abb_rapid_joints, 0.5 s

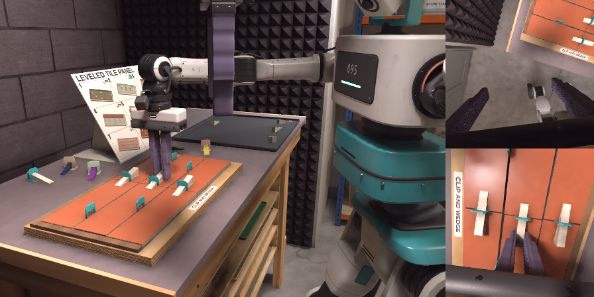R joints 87 9 -81 55 -97 96 -19, 581 -69 945, 0 0 -100, 90 -43 0, 14. L joints 140 41 -116 82 125 -103 37, 458 268 1192, 0 0 -100, 0 -100 0, 128. Torso joints 363. Base. Camera 490 768 1277, -7 -95 -31, -100 8 -1
T_ROB_R: MoveAbsJ [87.4,8.9,-80.8,55.2,-97.0,95.9,-18.7], vmax, fine, tool0;
T_ROB_R: g_MoveTo 14.0;
T_ROB_L: MoveAbsJ [139.6,40.5,-116.4,82.2,124.6,-103.4,37.2], vmax, fine, tool0;
T_ROB_L: g_MoveTo 128.0;
Set_torso [362.5];
Set_base [0.0,0.0,0.0];

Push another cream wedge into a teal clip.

T_ROB_R: MoveAbsJ [87.4,6.9,-80.8,52.6,-97.3,94.8,-19.4], vmax, fine, tool0;
T_ROB_R: g_MoveTo 0.0;
T_ROB_L: MoveAbsJ [139.6,40.5,-116.4,82.1,124.6,-103.4,37.1], vmax, fine, tool0;
Set_base [0.1,0.1,0.0];
